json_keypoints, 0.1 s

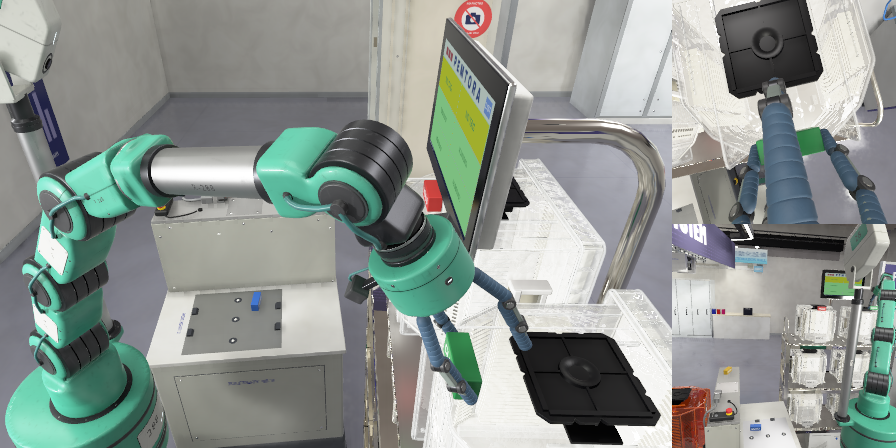R 859 -370 527, 52 0 -86, 43 -87 26, 92. Camera 696 -787 988, -3 84 -54, 100 3 -1
{"arm": {"points": [796.5, -370.6, 629.2, 834.5, -321.6, 512.2, 882.7, -418.4, 540.9]}}

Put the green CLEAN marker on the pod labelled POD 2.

{"arm": {"points": [819.6, -370.6, 615.3, 860.9, -325.7, 499.9, 904.9, -414.5, 526.8]}}
